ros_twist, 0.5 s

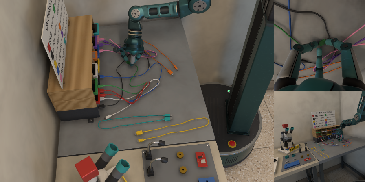R 475 95 21, 17 -4 -98, 14 -99 6, 22, tips 0 -14 153, 25 15 153, -12 7 153. Base. Camera 245 1081 1058, 13 -61 -78, -99 -14 -6

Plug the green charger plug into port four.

twist: {linear: {x: 0.003, y: -0.001, z: -0.013}, angular: {x: 0.06, y: 0.17, z: 0.00}}
gripper: {position: 0.022}
thumb: {thumb_x: 0.000, thumb_y: 0.000, thumb_z: 0.000}
index: {index_x: 0.000, index_y: 0.000, index_z: 0.000}
middle: {middle_x: 0.000, middle_y: 0.000, middle_z: 0.000}
cmd_vel: {linear: {x: 0.000, y: 0.000}, angular: {z: 0.000}}
